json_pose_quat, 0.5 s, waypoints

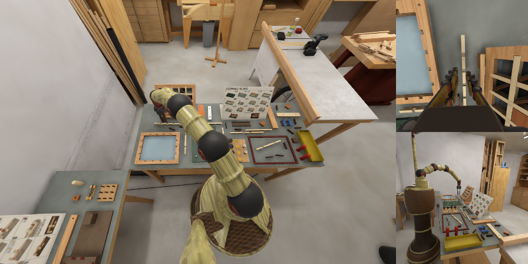R 752 318 945, 1 0 -100, 97 -23 1, 21. Base. Camera 48 183 1884, 48 -11 -87, -22 -98 1
{"arm": {"position": [0.752, 0.318, 0.945], "rotation": [0.001, 0.783, 0.622, 0.003], "gripper": 0.021}, "base": [0.000, 0.000, 0.000]}

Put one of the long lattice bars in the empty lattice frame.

{"arm": {"position": [0.749, 0.279, 0.898], "rotation": [0.001, 0.785, 0.619, 0.002]}}
